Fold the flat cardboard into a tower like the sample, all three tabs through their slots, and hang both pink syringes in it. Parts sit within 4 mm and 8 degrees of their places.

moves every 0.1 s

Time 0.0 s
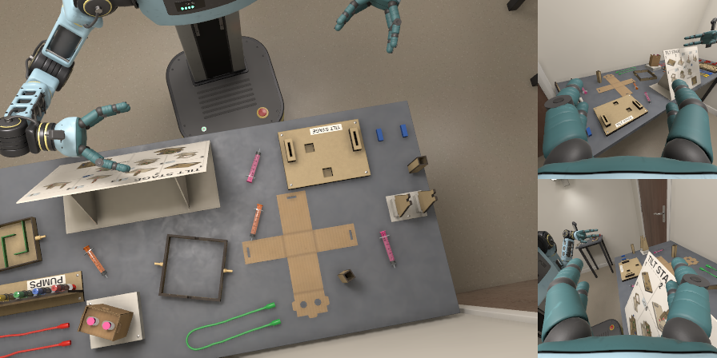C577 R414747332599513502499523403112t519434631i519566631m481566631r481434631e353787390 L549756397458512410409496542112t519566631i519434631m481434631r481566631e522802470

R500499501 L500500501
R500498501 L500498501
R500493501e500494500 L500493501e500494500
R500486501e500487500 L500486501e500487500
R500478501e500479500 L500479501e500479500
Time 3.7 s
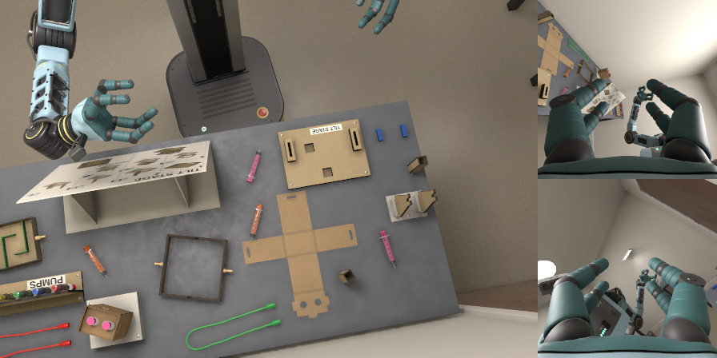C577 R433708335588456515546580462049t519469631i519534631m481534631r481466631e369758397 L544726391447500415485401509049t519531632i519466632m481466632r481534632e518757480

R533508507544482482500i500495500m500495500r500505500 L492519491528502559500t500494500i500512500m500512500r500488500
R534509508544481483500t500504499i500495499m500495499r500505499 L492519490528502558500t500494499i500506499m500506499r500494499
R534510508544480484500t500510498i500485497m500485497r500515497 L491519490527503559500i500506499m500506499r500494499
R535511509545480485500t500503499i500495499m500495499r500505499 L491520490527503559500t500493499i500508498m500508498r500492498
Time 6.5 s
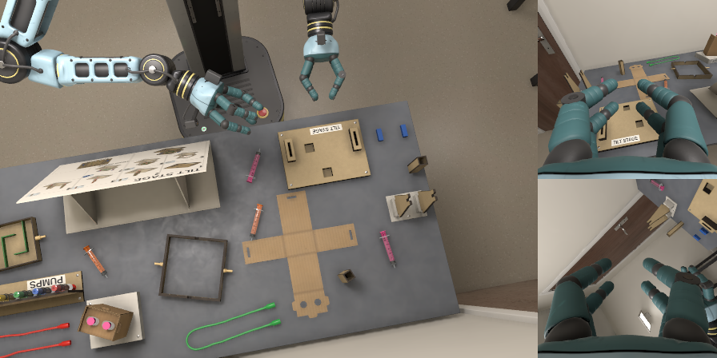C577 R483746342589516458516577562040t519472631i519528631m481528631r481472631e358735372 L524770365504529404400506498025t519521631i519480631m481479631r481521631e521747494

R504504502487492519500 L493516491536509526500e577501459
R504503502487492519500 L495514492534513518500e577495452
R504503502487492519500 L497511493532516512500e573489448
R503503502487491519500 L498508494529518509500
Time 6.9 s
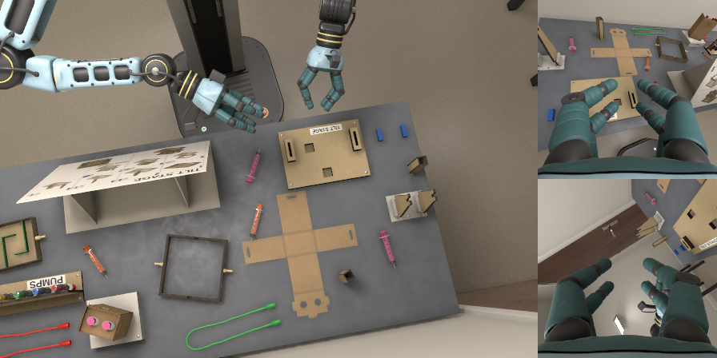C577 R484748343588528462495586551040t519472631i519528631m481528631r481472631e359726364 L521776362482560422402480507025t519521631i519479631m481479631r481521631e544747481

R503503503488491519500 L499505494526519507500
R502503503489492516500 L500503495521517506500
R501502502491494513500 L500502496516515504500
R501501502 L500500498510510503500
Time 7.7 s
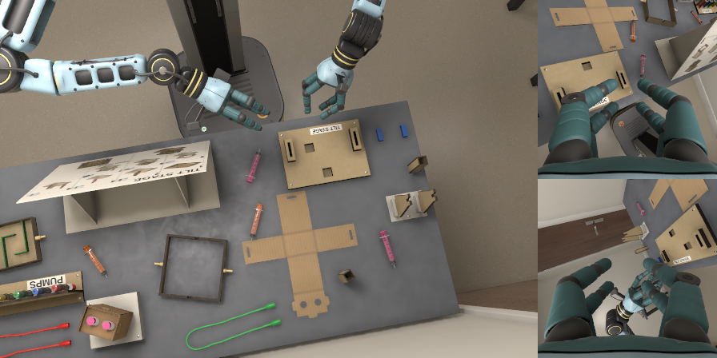C577 R485750344584542465470588536040t519472631i519528631m481528631r481472631e363716357 L521778360461577449408468521025t519521631i519479631m481479631r481521631e559742463

hold
hold
hold
L499500501
R499499502
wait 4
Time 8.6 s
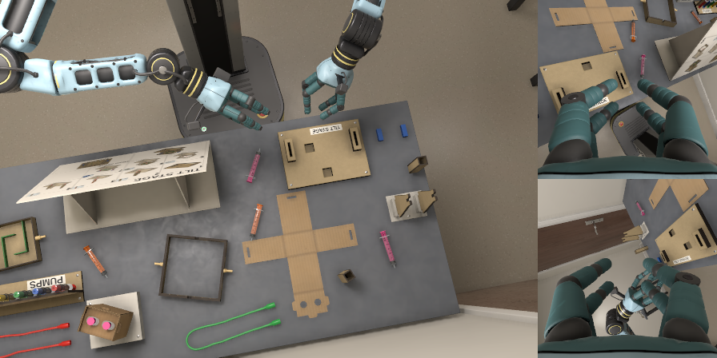C577 R485749344584542465470588536040t519472631i519528631m481528631r481472631e363716357 L521778360461577449408468521025t519521631i519479631m481479631r481521631e559742463

B504500499
B512500497
B521500495
L500501498 B529500493
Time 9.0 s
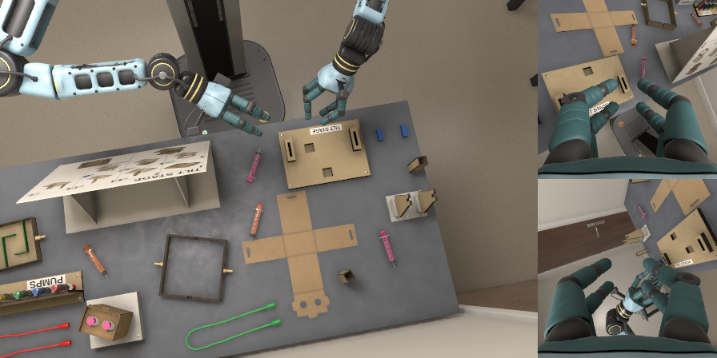C577 R485749340584542465471589536040t519472631i519528631m481528631r481472631e364716354 L521778356461576449408468522025t519521631i519479631m481479631r481521631e560742458

B537501490
R500500498 B544501488
B550501487
B554500487
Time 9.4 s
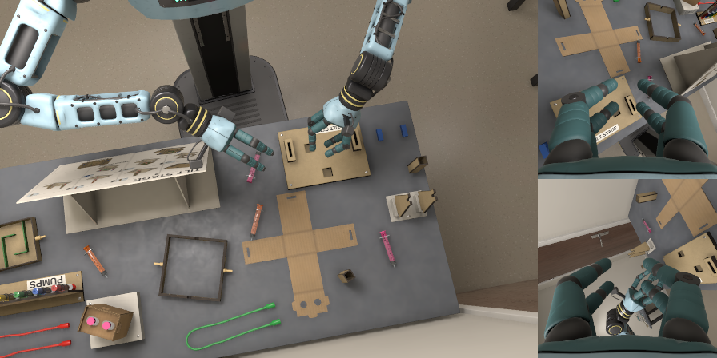C577 R487749319582542462472588537040t519472631i519528631m481528631r481472631e366716340 L524778334459577450409468525025t519521631i519479631m481479631r481521631e565742438

B558500486
B560500485
B561500484
B561500484
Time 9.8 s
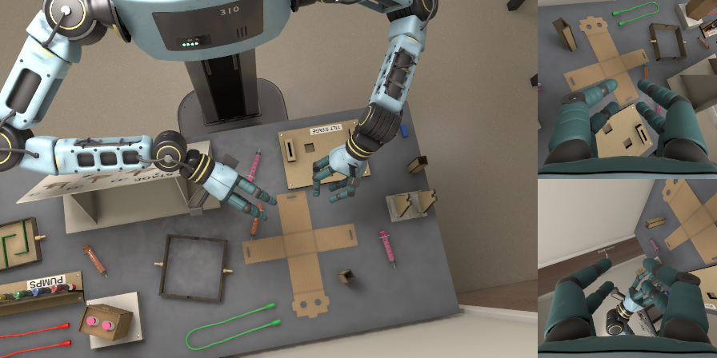C577 R488749292580542458474588539040t519472631i519528631m481528631r481472631e368716319 L525778306457577452410468529025t519521631i519479631m481479631r481521631e571742409

B559500485
B556501486
B552501487
B547501488
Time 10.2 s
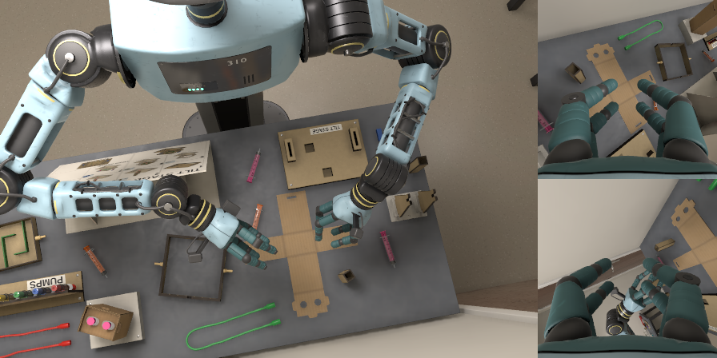C577 R488749269579542455475588540040t519472631i519528631m481528631r481472631e369716300 L526778281455577454411468533025t519521631i519479631m481479631r481521631e576742381

B540500490
B532500492
B525500494
B517500495
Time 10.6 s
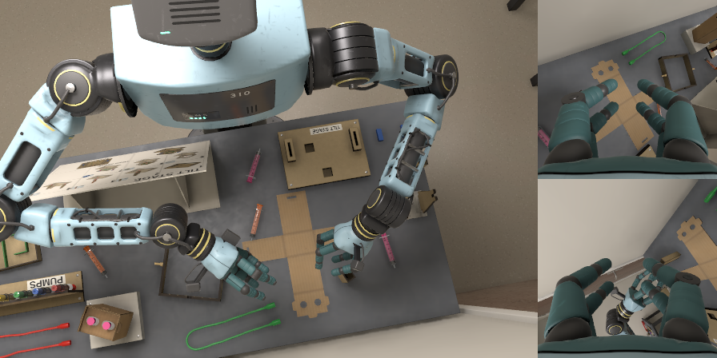C577 R488749255578542453476588540040t519472631i519528631m481528631r481472631e370716288 L526778267454577455412468535025t519521631i519479631m481479631r481521631e579742364

hold
hold
hold
hold
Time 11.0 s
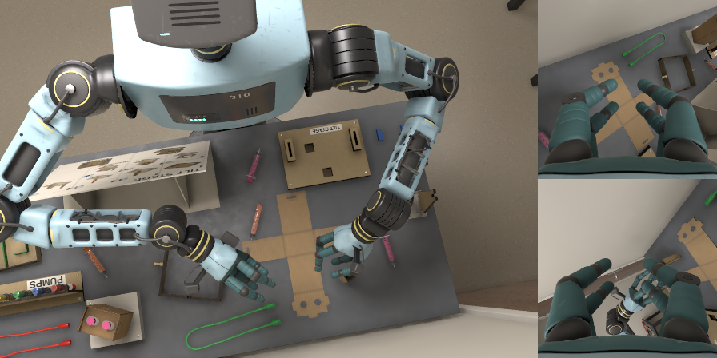C577 R488749256577542453476589540040t519472631i519528631m481528631r481472631e369716287 L526778266454577455412468535025t519521631i519479631m481479631r481521631e579742362

hold
hold
R500509504500496503500 L497503503503495503500
R500519511500492507500 L494506508506489506500
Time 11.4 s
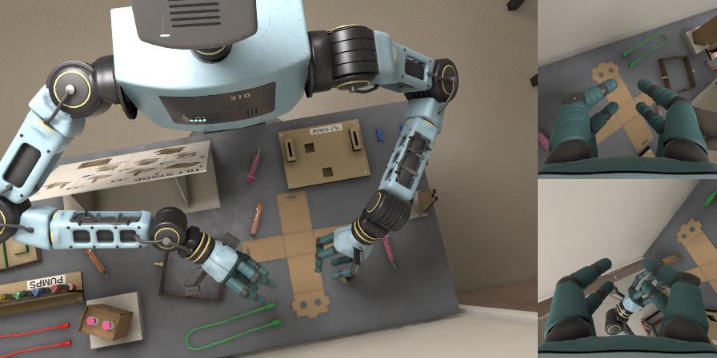C577 R488750255578543454474588540040t519472631i519528631m481528631r481472631e370716287 L525779266454577455412466533025t519521631i519479631m481479631r481521631e579742362

R500534519499485513500 L490510514511481511500
R500547524499480517500 L488514517515474515500
R501555527499476520500 L485517519518470518500
R501559528500475521500 L485519520520468519500
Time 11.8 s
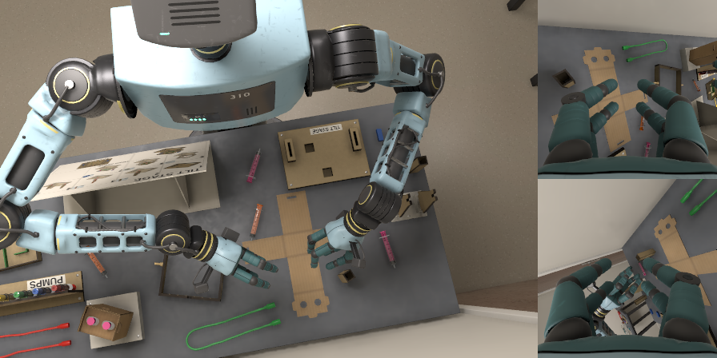C577 R488765263577556470452582531040t519472631i519528631m481528631r481472631e372713284 L522783271454576455414449503025t519521631i519479631m481479631r481521631e574746367

R501560529500474522500 L485519520520467519500
R500560529499475523500 L485519521520467519500
R500561527499476521500 L485521520519468518500
R500562523499479519500 L486526519518471516500
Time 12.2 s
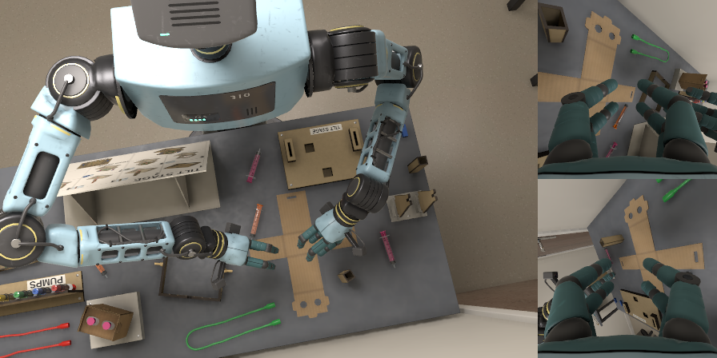C577 R489784272568572489429569514040t519472631i519528631m481528631r481472631e384706276 L517789277454576455432437463025t519521631i519479631m481479631r481521631e564751374

R500564516499485514500 L489537515513478512500
R499564510 L492549510509486508500
R499561505500496504500 L495555506
R498554504 L498556503502497502500e489506499
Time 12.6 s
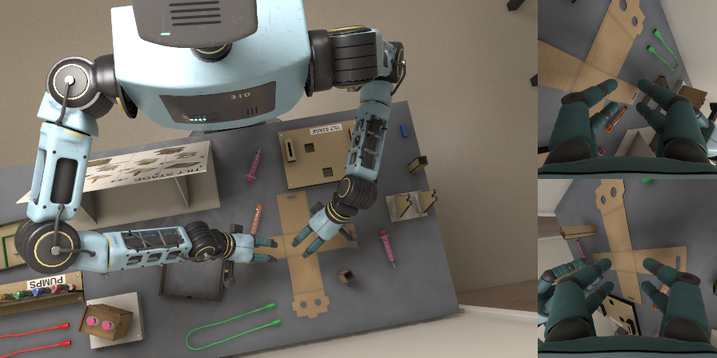C577 R489804275562579495422562506040t519472631i519528631m481528631r481472631e395711273 L515804279454577455445436447025t519521631i519479631m481479631r481521631e556754379

R499544502 L499548502e493505496
R499535502 L500539502e495504495
R500525502 L500528502e496504496
R499518501 L500520501e497503496
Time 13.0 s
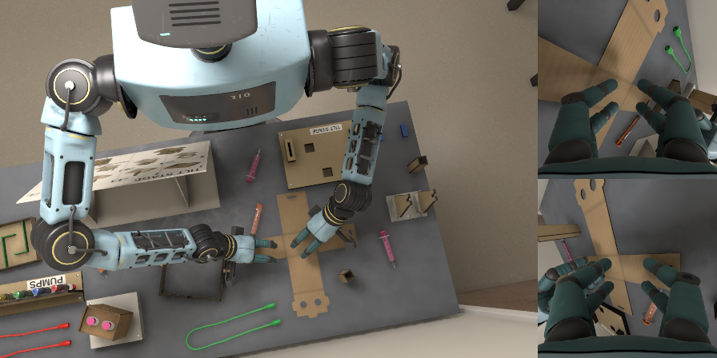C577 R489815275562579496422562506040t519472631i519528631m481528631r481472631e398720275 L515816280454576455446435446025t519521631i519479631m481479631r481521631e554756378

R499511501 L499512501
hold
hold
L500500501
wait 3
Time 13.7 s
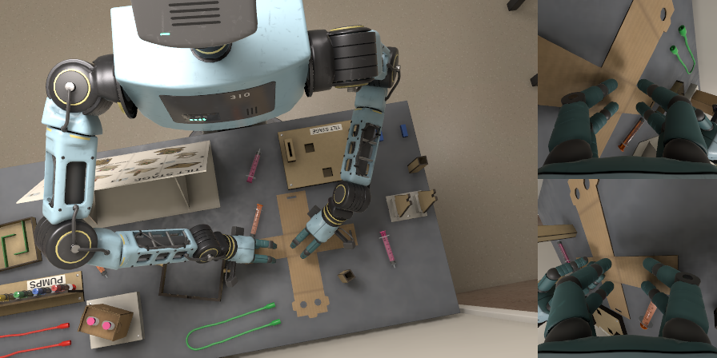C577 R489818275561579495421562506040t519472631i519528631m481528631r481472631e398722276 L515819280454576455445436446025t519521631i519479631m481479631r481521631e553756377

R499500501 L500500501
R499501502 L499502501
R499503502 L499504501
R499505502 L499505501
R499506502 L499505501
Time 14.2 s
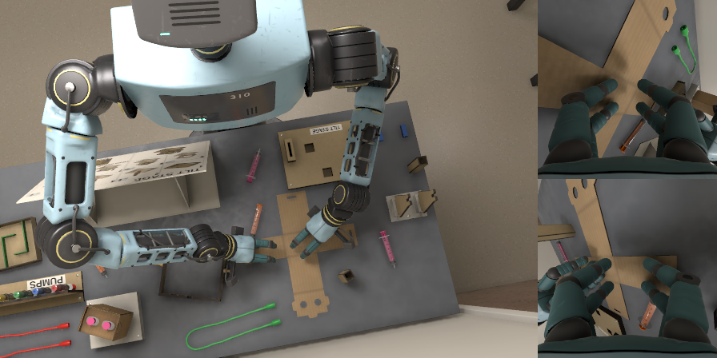C577 R488818275561579495421562506040t519472631i519528631m481528631r481472631e398723276 L515820280454577455445436446025t519521631i519479631m481479631r481521631e553756377

R500505501 L499504501500500499500
R500503501 L499503501
hold
hold
Ri500501500m500501500
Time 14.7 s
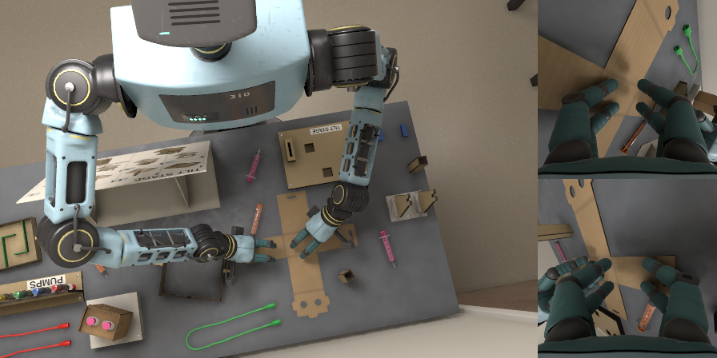C577 R488820275561579495421561506039t519472631i519527631m481527631r481472631e399724277 L515821280455577455445436446024t519521631i519480631m481481631r481521631e553757377

Lm500498500
Ri500502500 Li500498500
Rm500502500
Rm500502501 Lm500497501
R500501500i500503501m500503501 L500500500500499500500i500497501
R502501496500498500500 L501501499500497500500
R505502491500496500500 L503501496500495500500m500497501
R509503482500492500500i500503501 L505502492500492500500m500497501
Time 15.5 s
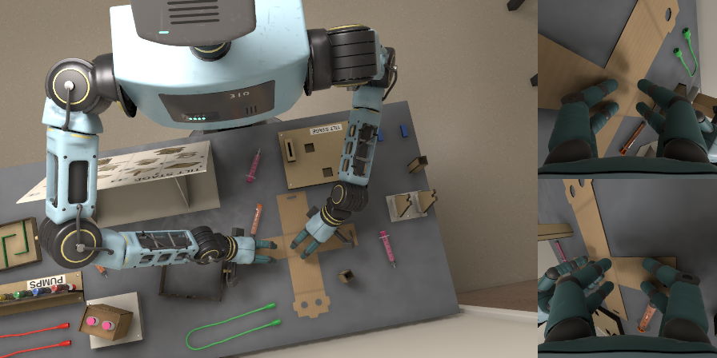C577 R489820274561579497421562504039t519472631i519527631m481527631r481472631e401723276 L515821279456577454447436445024t519521631i519480631m481480631r481521631e552757377

R512503474499489500500 L508502489500489500500
R515502468499487500500m500504501 L509502487500487500500i500497501m500496501
R516500465499486500500i500506501m500506501e552481495 L509501486499486500500i500496501
R516500464499486500500i500504501e543491501 L509501486499485500500
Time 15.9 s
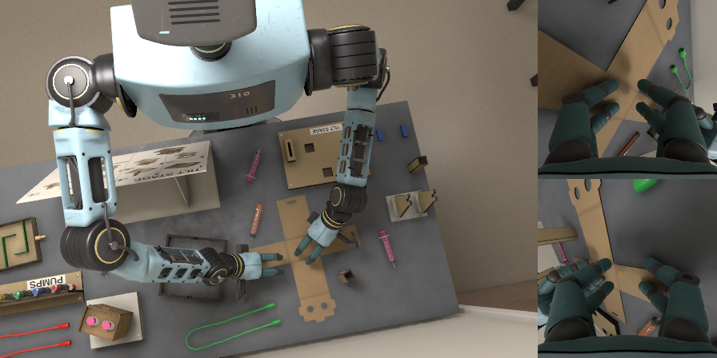C577 R494820265562578505422562494040t519472631i519528631m481525630r481472631e415715273 L518821275462577448454436438024t519521631i519481631m481481631r481521631e548758377

R515500466499485500500m500508501e533503505 L509501486499485500500i500495501m500495502
R512501470499487501500m500508501e525509507 L508501487500486500500m500494502
R510501476499489501500e519512507 L506501489500489500500
R506501484500493501500i500501500m500509502 L505501493500492499500i500495501
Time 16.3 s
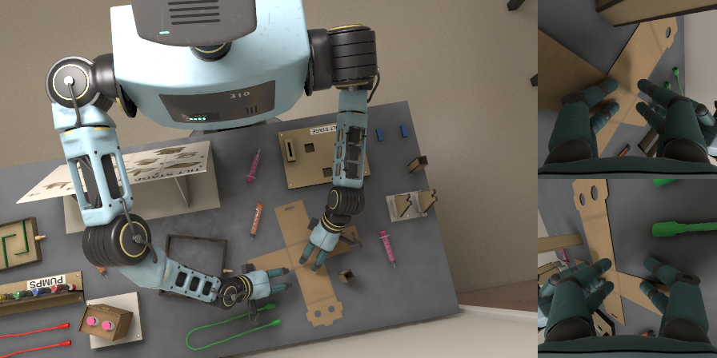C577 R498820257560579513423562483041t519472631i519529631m481526630r481472631e424716274 L520821271469577444464436432024t519521631i519480631m481480631r481521631e542760377

R503501491 Li500494501m500494501
hold
Rm500510501 Lm500493501
Ri500500499
L501502500500500500500
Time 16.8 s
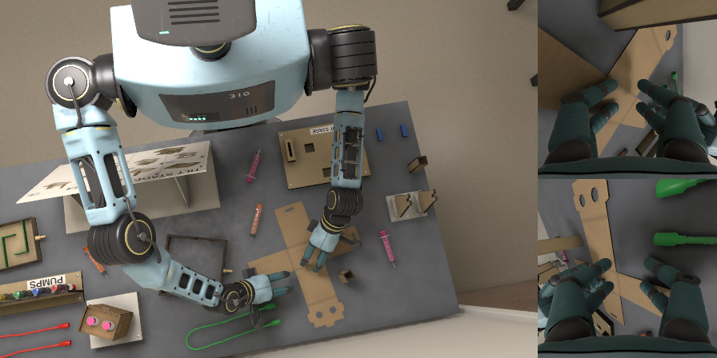C577 R498820255560579515423562482041t519472631i519529631m481526631r481472631e426717275 L520821271471577443465436431025t519521631i519480631m481480631r481521631e540761376

Ri500499500m500511502 Li500494502
Lm500493502
hold
R499499500m500512501
R497495502499501500500
R490493507499505500500m500512501 Lm500492502
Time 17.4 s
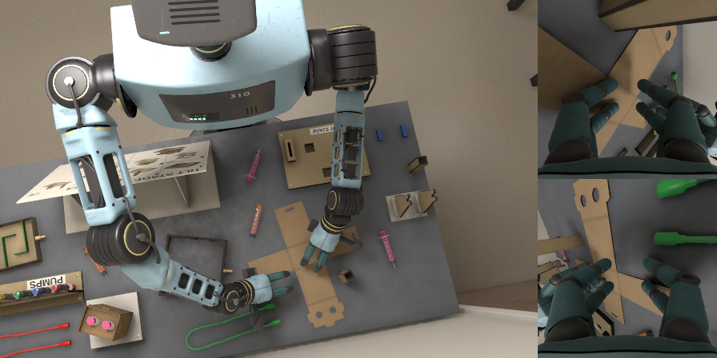C577 R498819256560579515423561482040t519472631i519528631m481530631r481472631e426717275 L521821271471577443466436431025t519521631i519480631m481480631r481521631e540761376

R483493513499510500500
R476495520500514500500 Li500493502
R473497523500516500500m500504500
R476501520500514500500m500501500 L500502500
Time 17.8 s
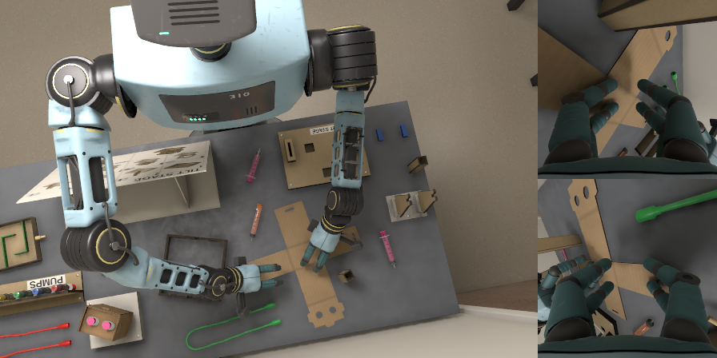C577 R491818261561579505421561493040t519472631i519528631m481537632r481472631e416713272 L521821271471577443466436431025t519521631i519480631m481480631r481521631e540761377

R483505514500511500500m500498500
R492507504m500495500
R499508495500502500500m500495500
R505506485500499500500m500497500 L500502501
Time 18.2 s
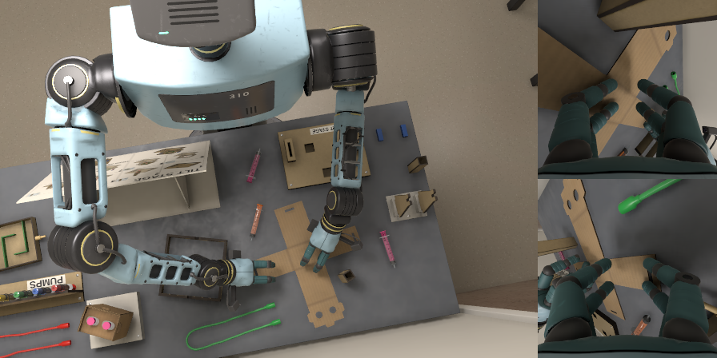C577 R488819262561579501421561498040t519472631i519528631m481528631r481472631e410714272 L520820271471577443465436431025t519521631i519479631m481479631r481521631e540761376

R509504477500498500500 L500502502m500492501
R510503475500498500500 Li500493501
R509502477500498499500 L500502503
R506501484
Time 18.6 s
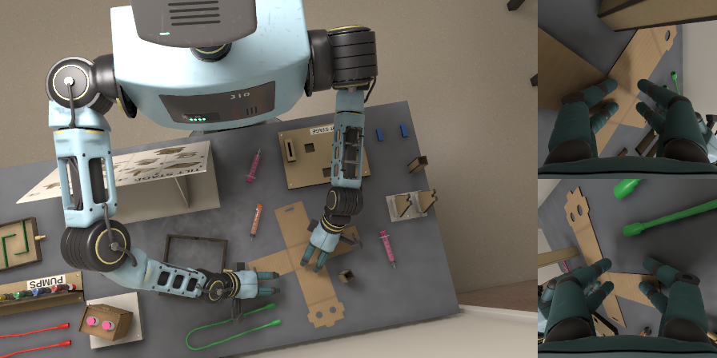C577 R491820255561579503421561497039t519472631i519527631m481524630r481472631e415715273 L521820271471577443465436432025t519521631i519479631m481479631r481521631e540761377

Rm500506501
R502500496499499500500m500507501 Lm500492502
hold
Rm500508501
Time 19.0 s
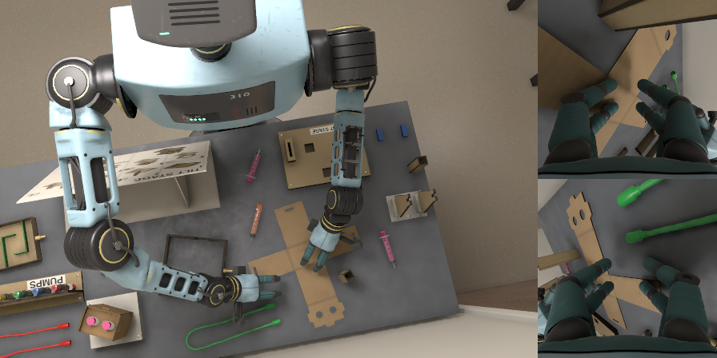C577 R491820254561579503421561496040t519472631i519528631m481525630r481472631e417715273 L521820271471577442465436432025t519521631i519479631m481479631r481521631e540760377

Lm500492502
Rm500509501
R500498501499500500500
R499495504m500509502
R497492512497501499500m500509502
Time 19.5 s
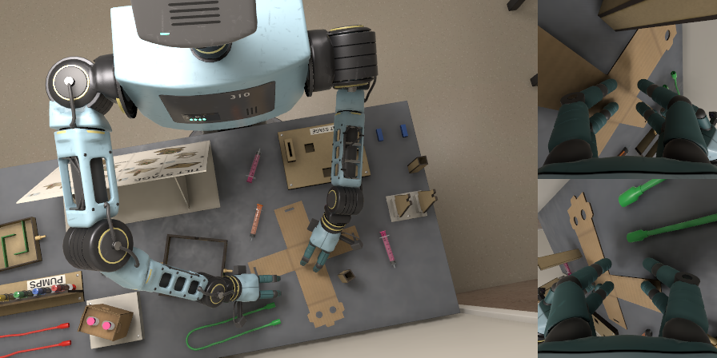C577 R491819254561579503421561496040t519472631i519528631m481529631r481472631e416715273 L521820271471577443465436432025t519521631i519479631m481479631r481521631e540760377

R494492522494502498500m500508501
R491492532492503498500
R490494539490504497500m500503500
R490496538490504497500m500497500
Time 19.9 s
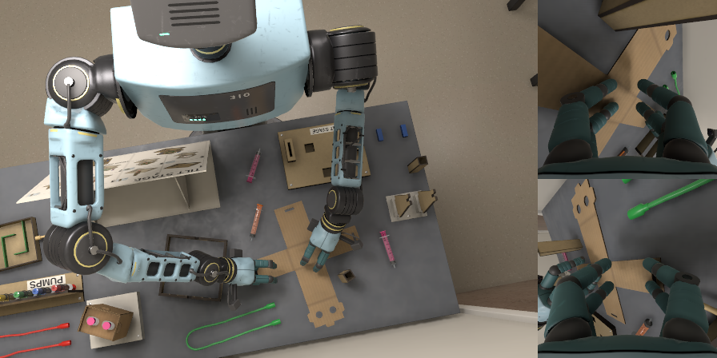C577 R489817263563578494422562494040t519472631i519528631m481535632r481472631e408715272 L521820271471577443465436432025t519521631i519479631m481479631r481521631e540760377

R492500534491504498500m500494499
R494504523
R497508514496501499500
R499508505m500498500 Li500494501
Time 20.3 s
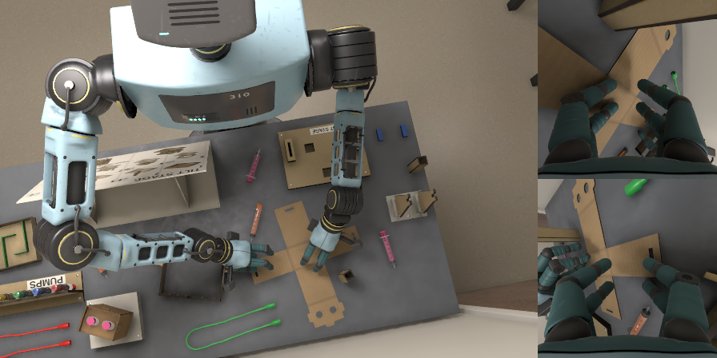C577 R487818270564576487423563491040t519472631i519528631m481529631r481472631e400720275 L521820271471577443465436432026t519521631i519479631m481479631r481521631e540760377

R500507499
R501503492500499500500
R502502489500498500500
R503501486500497500500
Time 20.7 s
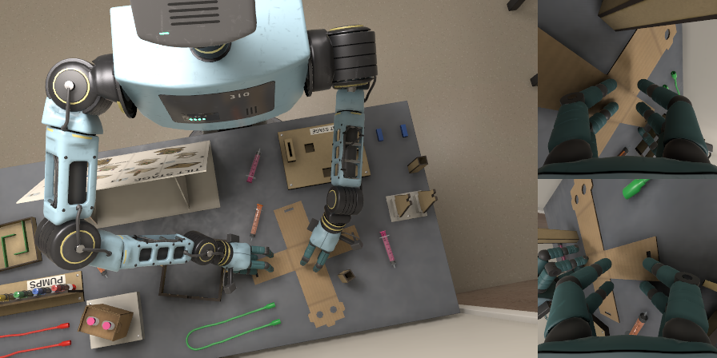C577 R487820268564576488423563490040t519472631i519528631m481526631r481472631e400722275 L521820271471577443465436432026t519521631i519479631m481479631r481521631e540760377

R503500484500497500500
R503500485500497500500m500504501
R502500487500497500500 Li500495502m500492501
Rm500504501
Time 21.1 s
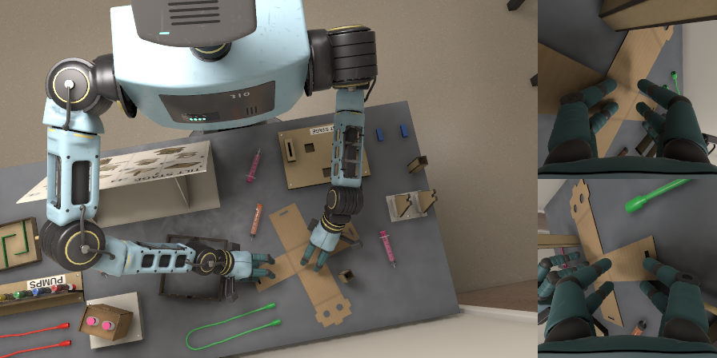C577 R488820264564576490423563488040t519472631i519528631m481526631r481472631e403720275 L521820271471577443465436432026t519521631i519479631m481479631r481521631e540760377

Rm500505501
Li500495501
Rm500506501
Li500495501
hold
Rm500507501
R500497499499500499500
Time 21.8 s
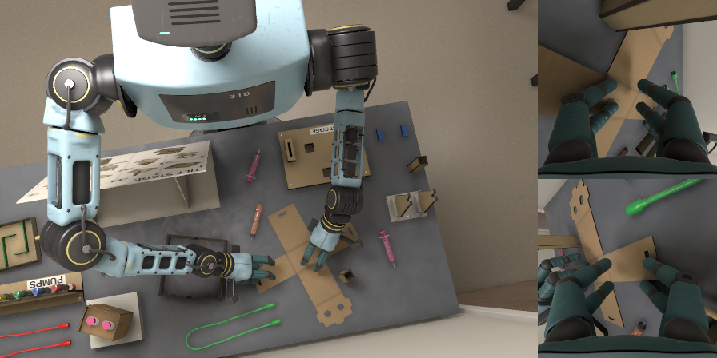C577 R488820263564576491423563488040t519472631i519528631m481526631r481472631e403720274 L521820271471577443465436432025t519521631i519479631m481479631r481521631e540760377

R499493497500500498500m500508501
R497490489503499496500
R494489480506498492500
R491490470509497489500m500502500 L499503501
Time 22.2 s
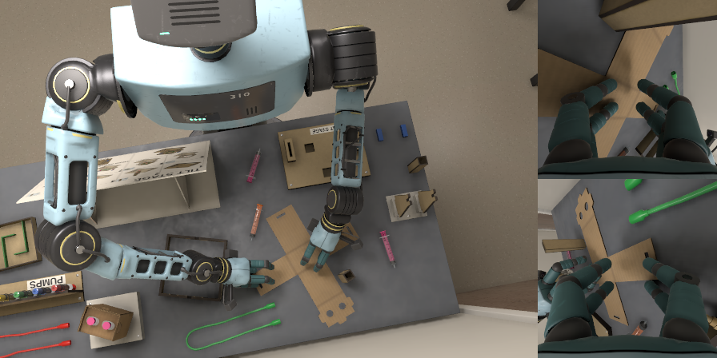C577 R487817259568573494427567489040t519472631i519528631m481533632r481472631e401719274 L521820271471577443465436432025t519521631i519479631m481479631r481521631e540760377

R488493464511497486500m500499500 L499503501500501500500
R487499467510497487500m500496499 Li500496501
R488504473509498489500m500495499
R492509483 Lm500492502
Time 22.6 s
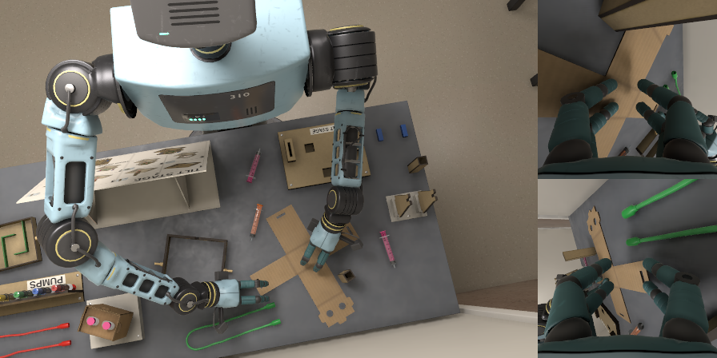C577 R484816249577564504436577495040t519472631i519528631m481530631r481472631e398725277 L521820271471577443465436432025t519521631i519479631m481479631r481521631e540760377

R496512491503500496500
R499511497
R499509499m500499500
R500506500
